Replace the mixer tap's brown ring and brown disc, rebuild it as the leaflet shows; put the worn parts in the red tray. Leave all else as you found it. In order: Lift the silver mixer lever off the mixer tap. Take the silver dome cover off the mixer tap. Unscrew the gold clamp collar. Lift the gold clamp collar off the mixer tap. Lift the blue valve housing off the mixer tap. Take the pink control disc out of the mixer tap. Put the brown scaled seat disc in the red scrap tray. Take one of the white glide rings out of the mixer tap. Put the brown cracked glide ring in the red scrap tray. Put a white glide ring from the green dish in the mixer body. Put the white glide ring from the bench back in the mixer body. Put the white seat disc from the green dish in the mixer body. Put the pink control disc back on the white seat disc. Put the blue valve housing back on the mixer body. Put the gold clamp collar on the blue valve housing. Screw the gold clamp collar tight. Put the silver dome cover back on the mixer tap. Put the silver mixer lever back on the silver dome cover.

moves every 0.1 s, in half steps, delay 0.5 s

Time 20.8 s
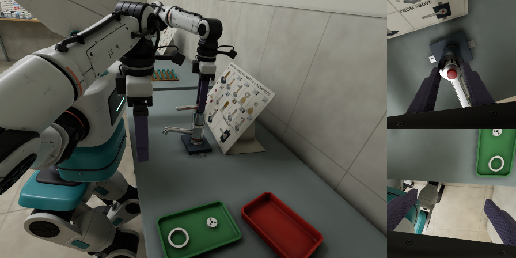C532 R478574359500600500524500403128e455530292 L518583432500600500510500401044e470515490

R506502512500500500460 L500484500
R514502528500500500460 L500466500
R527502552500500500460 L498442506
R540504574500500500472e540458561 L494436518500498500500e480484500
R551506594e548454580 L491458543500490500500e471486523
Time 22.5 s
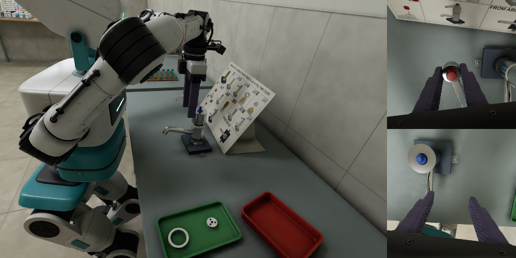C532 R507578412499600499524499403066e481516342 L510587471505600504548501412033e454524522

R504500505 L487576565504480501500e472566529
L493560540503488500500e483546517
L497540518
L498518506
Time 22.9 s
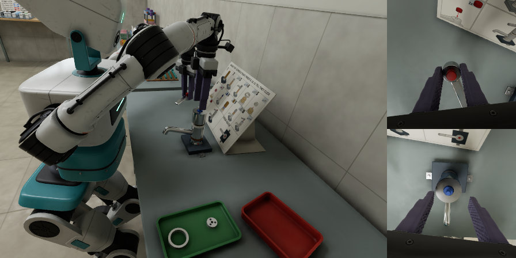C532 R517579431499600499524499403066e485521363 L505604498505599509573502431033e444540538

hold
hold
hold
R500512500 L501504498
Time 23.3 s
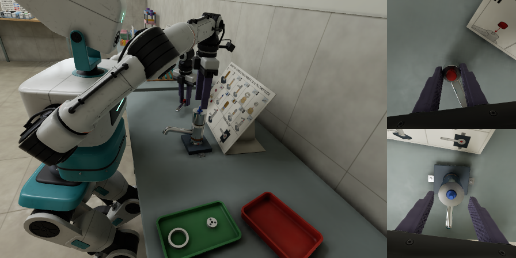C532 R518579432500600500524500403066e485522365 L502619511505599512581503442033e438555545

R499528502 L501510498
R500548500 L500516500
R500562500 L500520500
R500554500e509510491 L498518499e500514503
R500534500 L498510499e500514503
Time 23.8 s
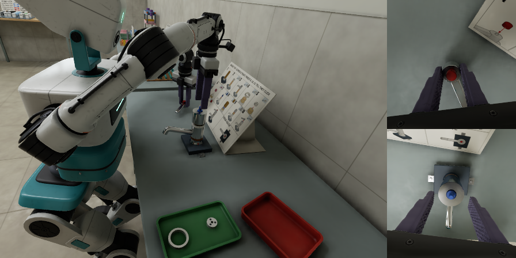C532 R518579432500600500524500403066e485522365 L502620511505599512581503442033e437556546

R500514500 L500504500
R500504500502500501460 L500502500500500500511
R500500500502500501460 L500502500
R500500500500500500460
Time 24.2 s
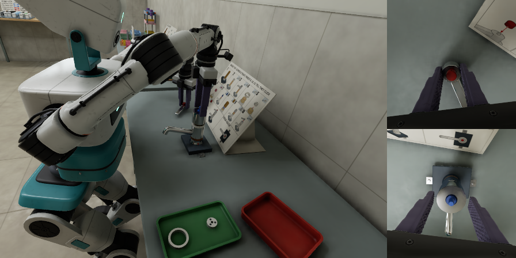C532 R518589432500600500524500403066e488525363 L502623511505599512581503442033e437557546

hold
R500500500500500500460
R500500500500500500490
R500498500500500500490 L500496500
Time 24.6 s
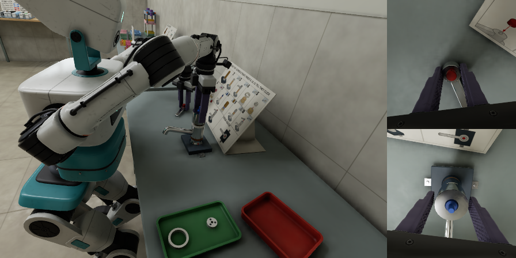C532 R518594432500600500524500403066e489525363 L502625511505599512581503442033e438559546

R500484500500500500490 L500484500
R500466500 L501466498500502500515
R500442500 L501440496500506500500
R500422500 L502420487500514500500
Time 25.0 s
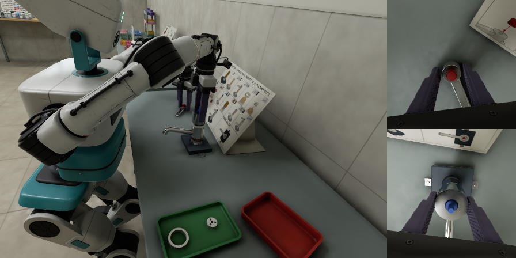C532 R518594432499600500524501403056e489525363 L502625511505599512581503442044e438559546

R498414496e475476514 L506428472499540502500
R495420489498502499500e473476510 L509448460499568502500
R490446470500504500500e483478480 L510466455499582502500
R483478445500508500500 L509474454499586502500
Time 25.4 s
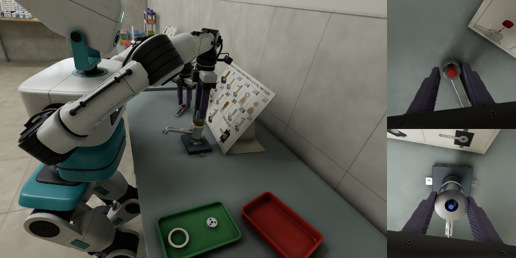C532 R518588432499600500524501403056e488525363 L502620511505599512580503441044e438558546

R477512419500514500500 L509474454498586503500e514482491
R469540403500518500500 L509476457498586503500e518482489
R467562399499518502500 L510476455499586502500e521482488
R467576402499520502500 L509476454500586503500e525482486
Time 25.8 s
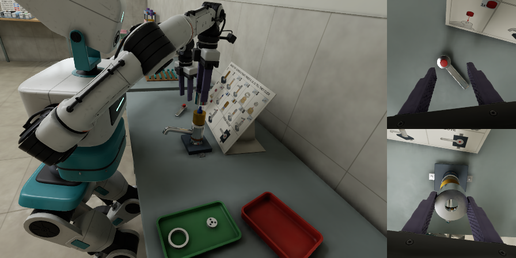C532 R517571430500600500523500403056e484520365 L504606504508599509553503415059e440553544

R469586406499520502500 L509476457500584503500e527482483
R470588409499520502500 L509476457500584503500e530484482
R472590413499520502500 L510476455502586501500e535484479
R474592417499518502500 L510478455502586501500e538484475
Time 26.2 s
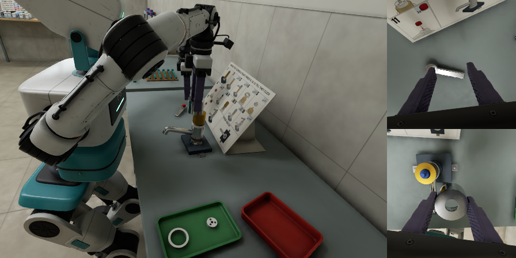C532 R511576412501600501512501401056e481516346 L506600494510600501489502401059e443550542

R478592432499516502500 L509478457500586503500e536484474
R483586448499514502500 L509476457502586501500e536482471
R488566469 L509476457502586501500e537484470
R495542484500502500500 L510476455502584501500e542488466
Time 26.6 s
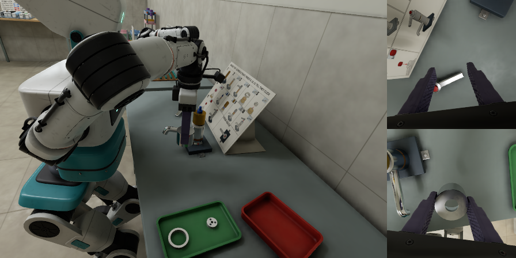C532 R505595391501600501497501400056e478519324 L507594484507600496431502428059e450546538

R499518494 L510476455501584498500e539490467
L509476457501586498500e536488464
L507476456501586498500e535488461
L509480454503586500500e537492460
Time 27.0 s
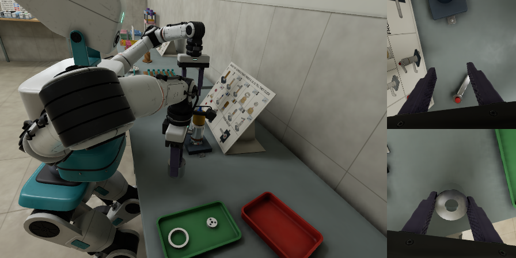C532 R500614378500600500485500401056e475526310 L509589474502600495401501486059e458542532

R502500501 L510482453501584498500e533486458
L510484453501584498500e523478458
L510486453501586498500e523482458
L511488451500586497500e518480459
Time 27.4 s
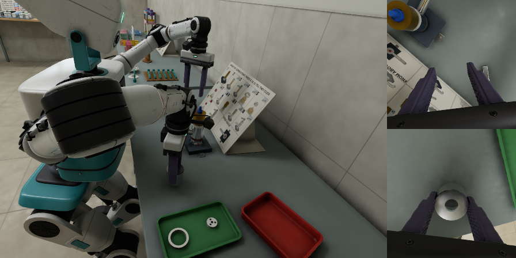C532 R499618377500600500485500401056e476528309 L511584465499600496413501549059e467539525

L511492451500586497500e518484459
L510494448501584496500e523496458
L512500442500578497500e529504454
L514502436498568499500e528504451
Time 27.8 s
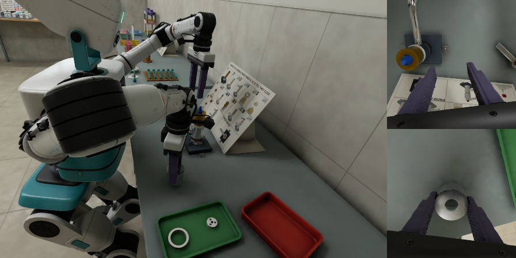C532 R500618377500600500485500401056e476528309 L513580454497600499461500592059e474536515

L512504447498542499500
L508504461500516497500
L504504481
hold
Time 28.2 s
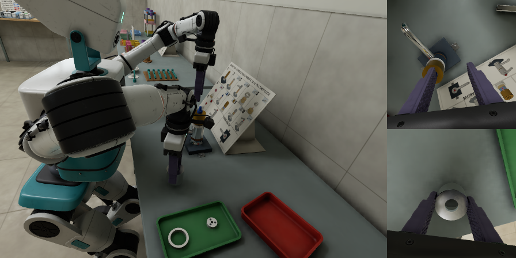C532 R500618377500600500485500401056e476528309 L516578443499600501524500597059e478533505

L500500500
hold
L500502500
R500504500 L500512500
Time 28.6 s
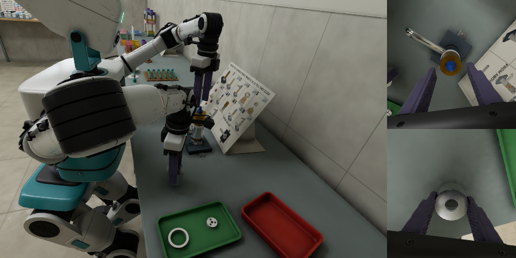C532 R500618377500600500485500401056e476528309 L518579432500600501549500587059e483533496

R500510500 L500526500
R500516500 L502546501499500502500
R500520500 L502558501
R500518500 L500552500e505516511
R498510499 L498534499
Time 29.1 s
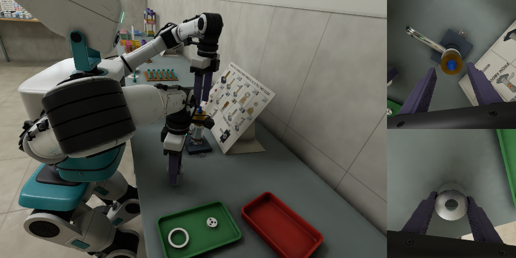C532 R500618377500600500485500401056e476528309 L518579432500600500549500587059e484533495

R498504499 L497516500
R500504500500500500511 L499506502500500500460
L500500500500500500460
L501498498500500500460
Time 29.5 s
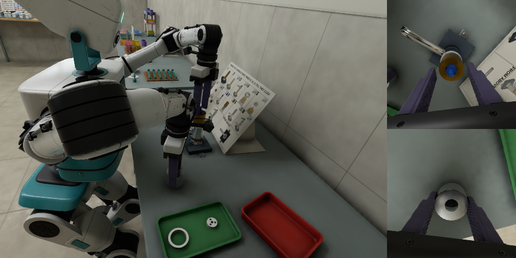C532 R500621377500600500485500401056e477530309 L518588432500600500549500587059e485538498

hold
L500498500500500500490
L500498500500500500490
R500498500 L500498500500496500490
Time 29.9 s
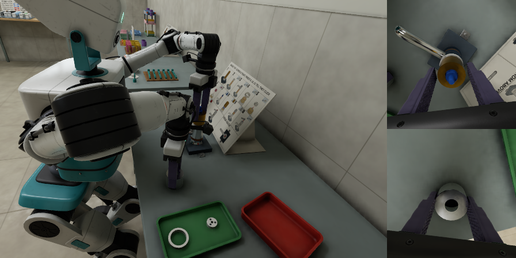C532 R500623377500600500485500401056e478530309 L518593432500600500549500587059e486539499

R500488500 L500498500500478500500
R500476500 L500498500500452500500
R500462500 L500498500500420500500e491482499
R500452500 L500498500500394500500
R500458500e482484497 L500498500500384500500e486474495
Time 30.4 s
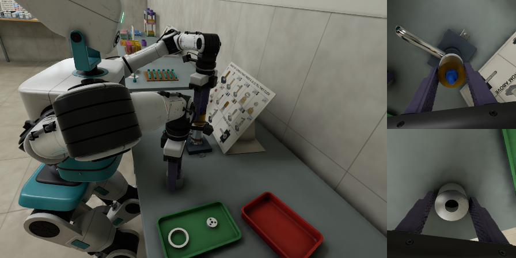C532 R500623377500600500485500401067e478530309 L518593432500600500549500587049e486539499

R500472500 L500498500500382500500
R500486500 L500498500500382500500e485472494
L500498500500384500500
R500500500 L499498502502384501500e484470491
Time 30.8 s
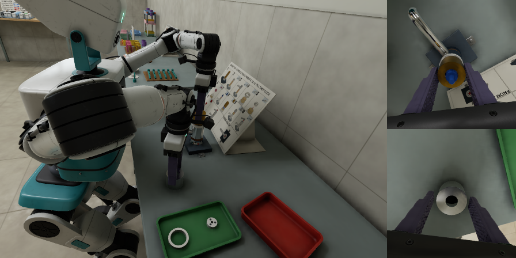C532 R500617377500600500485500401067e476529308 L518593432500600500506500600049e485537499

R500500500 L499498502502384501500
L499498502502384501500e482470487
L499498502502382501500
L499498502502382501500e480470483
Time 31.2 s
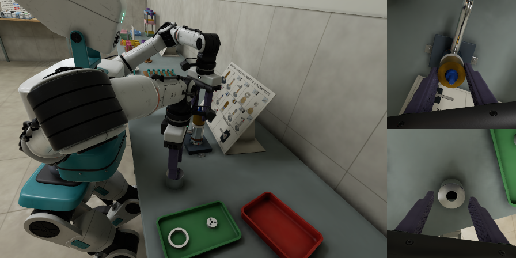C532 R500611377500600500485500401067e474526308 L518593432500600499425500566049e482532498

L499498502502384501500
L497498500502384501500e478468479
L497498500500384500500
L497498500500382500500e488482486
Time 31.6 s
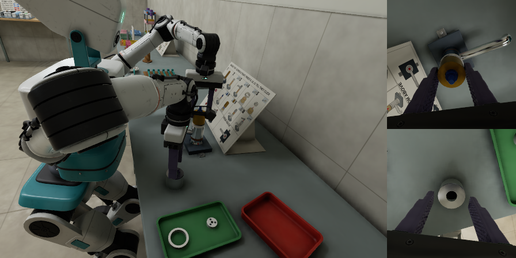C532 R500611377500600500485500401067e474526308 L518593432500600500401500484049e478526496

L498498499499382502500e498498496
L498498499499384502500e501502498
L498498499500384500500e498498499
L498498499500384500500e500498500
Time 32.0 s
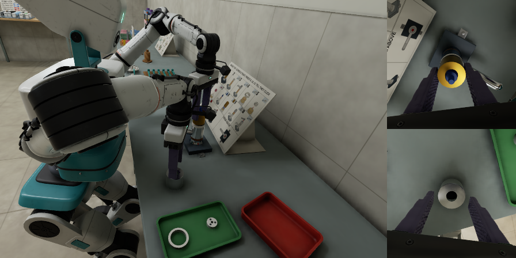C532 R500611377500600500485500401067e474526308 L518593432500600500451500413049e473519492

L498498499500384500500e503502502
L498498499500382500500e502502501
L498498499500382500500
L498498499500384500500
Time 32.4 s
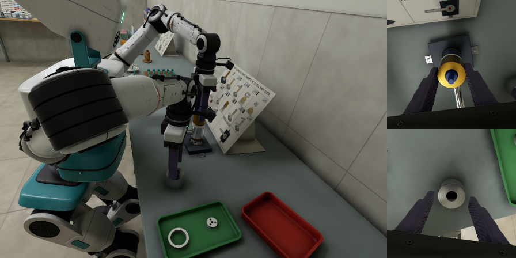C532 R500611377500600500485500401067e474526308 L518593432500600500537500407049e472517491

L498498499500388500500
L501498498500410500500
L501498498500440500510
L501498498500470500508
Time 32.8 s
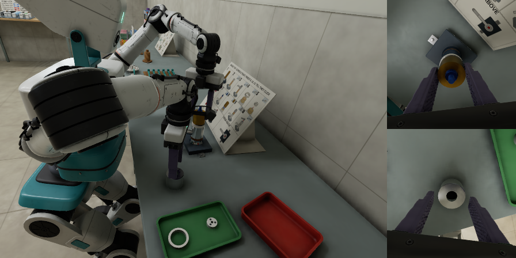C532 R500611377500600500485500401067e474526308 L518593432500600500596500471049e472517491

L501498498500490500500
hold
hold
hold
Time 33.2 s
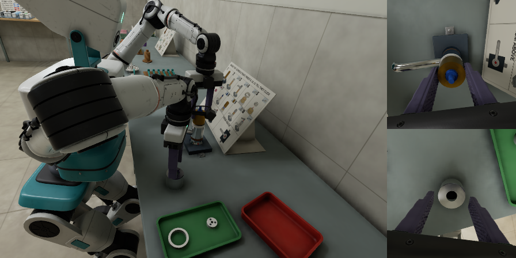C532 R500611377500600500485500401067e474526308 L518593432500600500590500544049e468513487

hold
hold
L500500500500522500500
L500500500500548500500
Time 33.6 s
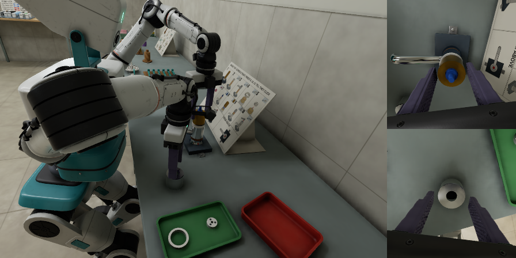C532 R500611377500600500485500401067e474526308 L518593432500600500586500551057e468512486

L500500500500578500500e514518518
L499502502500604500500
L500500500500614500500e522528524
L500500500500616500500
L500500500500618500500e521530518
L500502500500618500500
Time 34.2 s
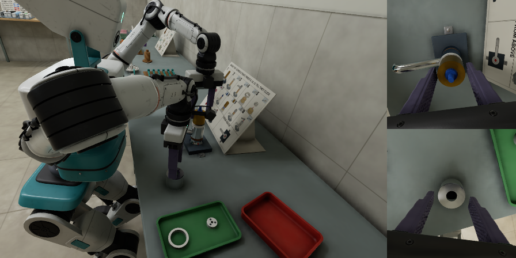C532 R500611377500600500485500401067e474526308 L518593432500600500596500528057e469514488

L500500500500616500500e521528512
L499500502502616501500
L500500500502616501500e519528509
L500502500500616500500
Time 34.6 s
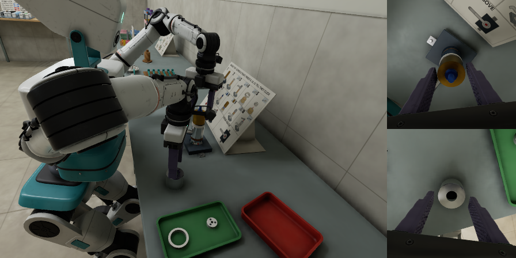C532 R500611377500600500485500401067e474526308 L518593432500600500583500445057e474520493

L500500500500616500500e514526508
L500500500500616500500
L500500500500616500500e515524503
L500500500500618500500
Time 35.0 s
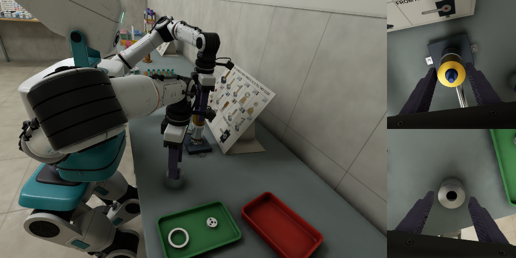C532 R500611377500600500485500401067e474526308 L518593432500600500509500400057e478526496

L499500502500618500500e513522502
L500502500500616500500
L500500500500616500500
L500500500500616500500e510520500
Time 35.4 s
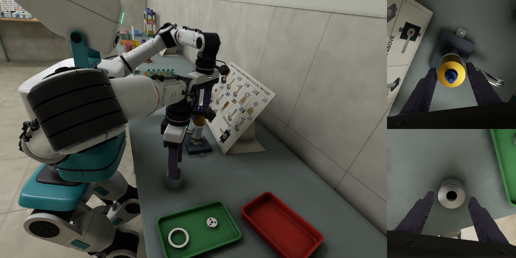C532 R500611377500600500485500401067e474527308 L518593432500600500428500431057e482533498

L500500500500616500500
L500500500501616498500e508518499
L500500500500618500500
L500500500500618500500e502504501
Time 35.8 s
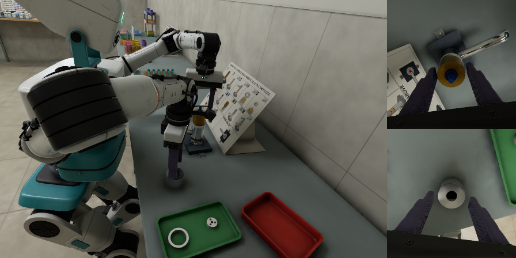C532 R500611377500600500485500401067e474526308 L518593432500600500401500513057e485538499

L500502500500616500500e499496502
L500500500500612500500
L501500498500590500500e506514499
L503500500500560500460
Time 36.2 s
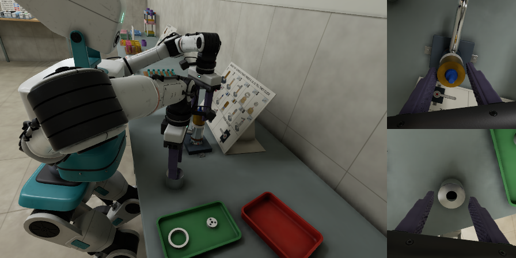C532 R500611377500600500485500401067e474526308 L518593432500600500448500585057e487543498

L500500500500530500460
L500500500500510500460
L500500500500500500460
L500500500500496500490
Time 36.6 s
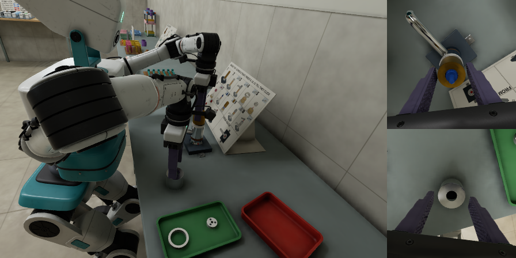C532 R500611377500600500485500401067e474526308 L518593432500600500530500595057e488545498

L500500500500478500490e488474503
L500500500500454500490
L500500500500422500500e486472502
L499500502500396500500
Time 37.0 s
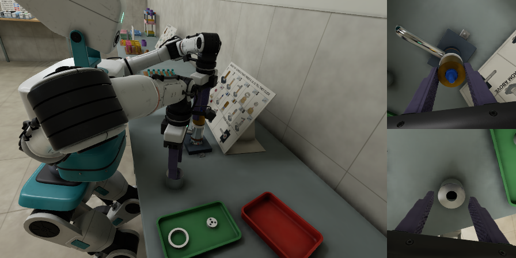C532 R500611377500600500485500401067e474526308 L518593432500600500549500587048e489546498

L499500502500384500500
L500500500500384500500e487476501
L500500500500384500500
L500500500500382500500e487476498
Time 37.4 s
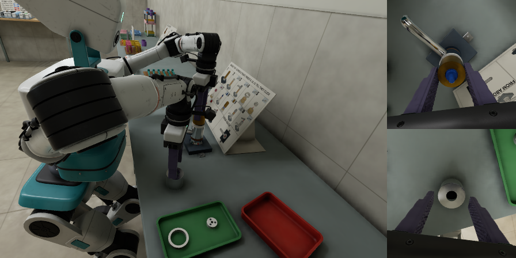C532 R500611377500600500485500401067e474526308 L518593432500600500525500597048e487542498

R500500500 L500500500500382500500
L500500500500384500500e484472495
L500500500500384500500
L500500500500384500500
